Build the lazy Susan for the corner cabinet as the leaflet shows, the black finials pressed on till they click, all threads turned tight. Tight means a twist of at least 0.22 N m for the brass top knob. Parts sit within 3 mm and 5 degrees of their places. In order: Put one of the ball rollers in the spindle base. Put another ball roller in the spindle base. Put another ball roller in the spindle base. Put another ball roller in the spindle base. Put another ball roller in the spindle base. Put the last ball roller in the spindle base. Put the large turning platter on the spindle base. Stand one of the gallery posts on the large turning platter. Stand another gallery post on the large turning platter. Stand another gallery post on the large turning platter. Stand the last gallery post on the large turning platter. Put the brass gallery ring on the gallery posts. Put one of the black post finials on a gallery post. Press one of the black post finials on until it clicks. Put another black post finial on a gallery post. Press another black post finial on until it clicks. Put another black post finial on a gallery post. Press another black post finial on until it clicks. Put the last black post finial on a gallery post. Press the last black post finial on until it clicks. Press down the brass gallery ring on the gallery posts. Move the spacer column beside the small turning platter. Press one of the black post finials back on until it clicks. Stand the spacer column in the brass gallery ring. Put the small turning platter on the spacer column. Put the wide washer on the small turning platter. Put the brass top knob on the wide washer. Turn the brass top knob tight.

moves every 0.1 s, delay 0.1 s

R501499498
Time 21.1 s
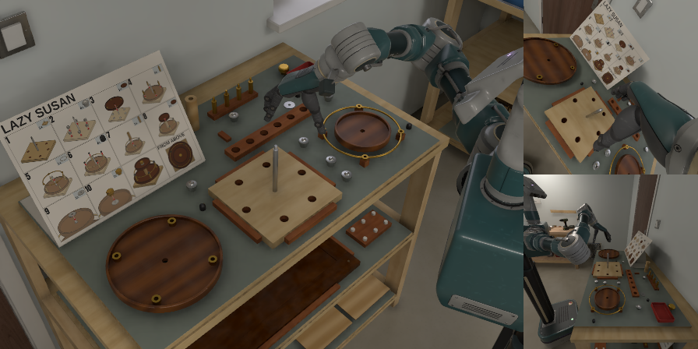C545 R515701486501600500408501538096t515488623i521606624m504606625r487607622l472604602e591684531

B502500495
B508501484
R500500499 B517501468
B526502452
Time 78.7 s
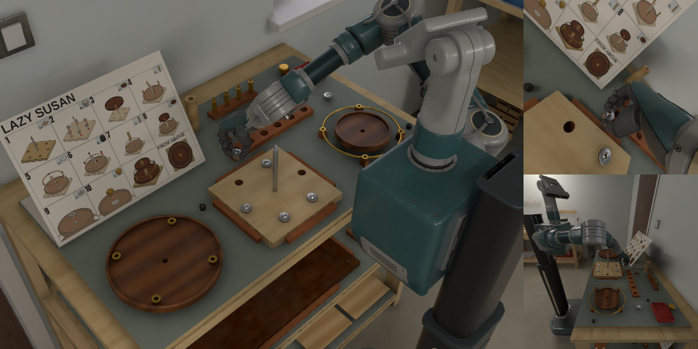C545 R481753519500600501416500554019t515528624i524562626m506563625r490542556l478542551e571670537

R501499478499482500500
R502500478500482500500
R502500478500481500500
R501499478500482501500
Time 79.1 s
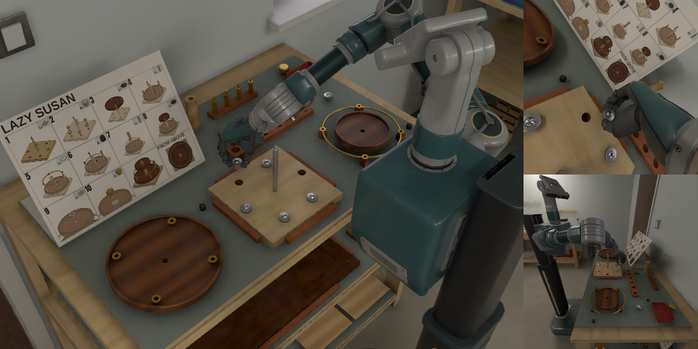C545 R482753511500600500406500533019t515528624i524562626m506563625r490542556l478542551e572669537

R501499480500483501500
R501501482500485500500
R501504486500489500500
R500505491500494500500
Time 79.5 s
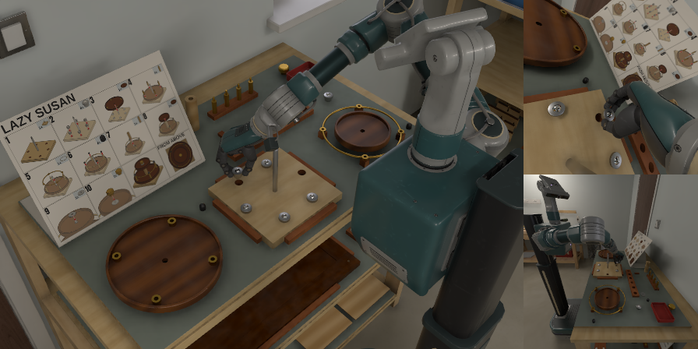C545 R483754503500600500400500507019t515528624i524562626m506563625r490542556l478542551e572668537

R501503496
R500500499500499500500
hold
hold
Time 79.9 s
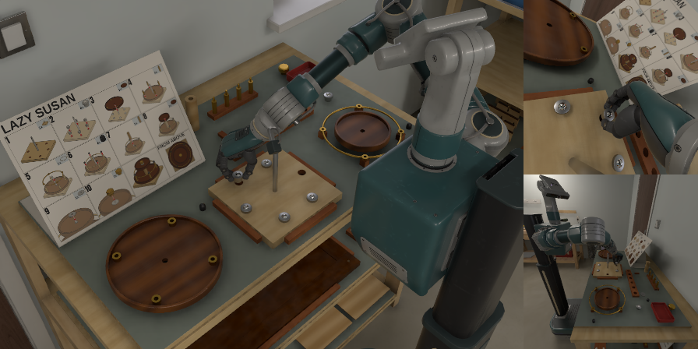C545 R483755501500600500400500503019t515528624i524562626m506563625r490542556l478542551e572669537

hold
R501504499500500499500
R502508500
R502509500500500499500
R501508500
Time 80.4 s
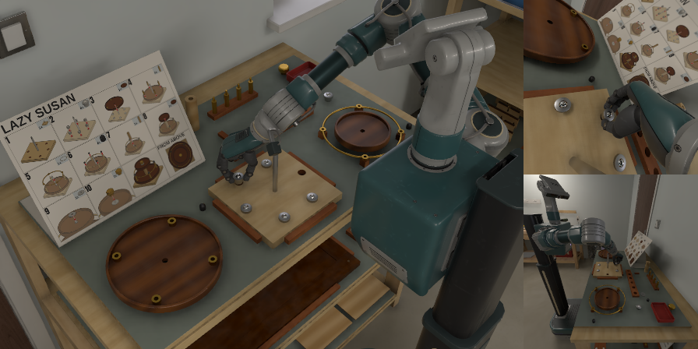C545 R483757502501600500400501503019t515528624i524562626m506563625r490542556l478542551e571669537

hold
hold
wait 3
Rt501508498i499496498m500496498
Rt500501500i500499500m500499500
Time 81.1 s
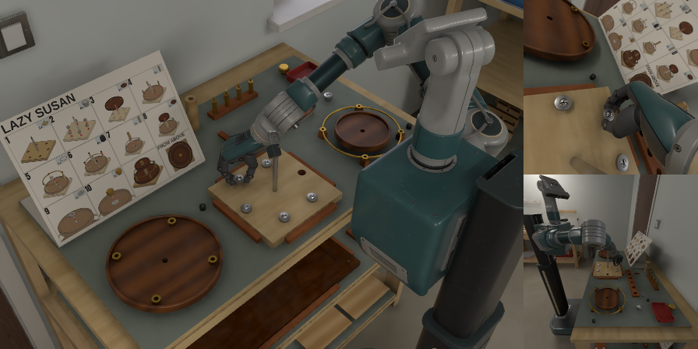C545 R483759502501600500400501503019t515528624i524562626m506563625r490542556l478542551e571671538

Rt500499500i500501500m500501500
Rt500499500i500502500m500502500
Rt500498500i500502500m500502500
Rt500498500i500503500m500503500
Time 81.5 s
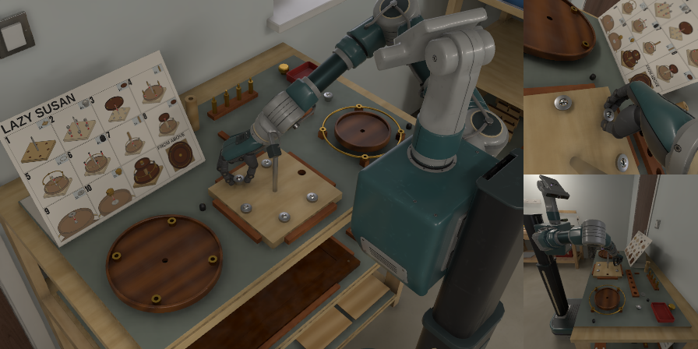C545 R483758502501600500400501503023t515526624i524563626m506565626r490542556l478542551e571671538

Rt500492500i500510500m500508500r500500503l500499503
Ri500510500m500509500r500499504
Rt500495500r500498507l501498506
hold
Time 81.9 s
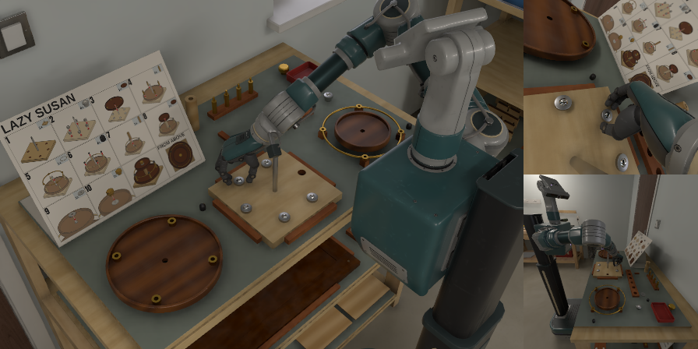C545 R483758502501600500400501503036t515520624i524572626m506572626r490542558l478541553e571671538

Rr500500504l500500503
Ri499500500r500500502l500500502
R501494499r500500502l500500502
R502482501500501500500l501499502e505483497
